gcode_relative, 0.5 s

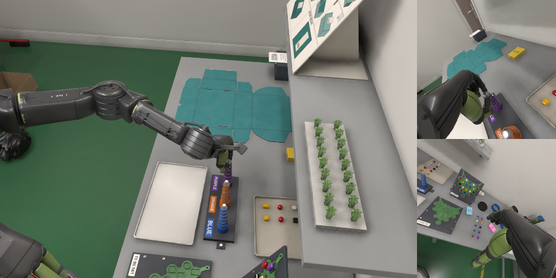R 445 -102 334, 0 0 -100, 100 0 0, 96, tips 15 -12 123, 21 106 124, 4 106 125, -13 107 122, -28 104 102. L 628 438 101, 21 7 -98, 1 -100 -7, 5, tips 18 -31 106, 18 -60 109, 7 -43 69, -10 -41 61, -21 -40 55. Base. Camera 787 -288 913, -21 69 -69, 95 30 1

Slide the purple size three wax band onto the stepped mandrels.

T2 G91 G1 X-48.9 Y-3.7 Z13.3 A0.0 B0.0 C0.0 S19.7
T2 M100 (thumb) -0.9 9.2 1.1
T2 M100 (index) -1.1 -13.5 0.2
T2 M100 (middle) 0.0 0.0 2.4
T2 M100 (ring) 0.1 0.2 2.0
T2 M100 (little) -0.3 0.0 2.1
